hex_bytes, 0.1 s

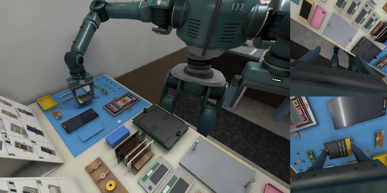R -305 480 592, -1 100 0, -73 -1 -69, 77. L 296 260 283, 0 100 0, -92 0 40, 110. Base. Camera 532, 2 62 78, 100 -3 0

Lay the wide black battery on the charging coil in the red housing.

8E16EE7F28048047F454A800800800800800800000800800800
